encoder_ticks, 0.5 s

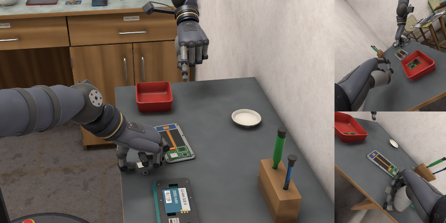R joints 19 48 -69 104 3 -40 56, 408 -172 880, 3 1 -100, 92 39 3, 17, tips 17 24 106, 17 70 108, 6 43 75, -10 40 66, -21 39 59. L joints 53 44 -95 76 -30 33 76, 489 131 939, 6 -34 -94, -17 92 -34, 0, tips 32 -78 94, 29 -110 121, 5 -41 64, -10 -38 59, -22 -37 55. Torso joints 920. Base. Camera 509 -868 1489, -6 83 -56, 100 7 -1
2263,2600,1262,3235,2079,1592,2686,17,17,24,106,17,70,108,6,43,75,-10,40,66,-21,39,59,2654,2554,970,2916,1707,2422,2908,0,32,-78,94,29,-110,121,5,-41,64,-10,-38,59,-22,-37,55,920,0,0,2048

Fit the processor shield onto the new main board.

2261,2594,1262,3226,2075,1598,2686,14,17,27,106,17,65,108,6,43,74,-10,40,65,-21,39,59,2654,2553,970,2916,1707,2422,2908,0,32,-78,94,29,-110,121,5,-41,64,-10,-38,60,-22,-37,55,920,0,0,2048
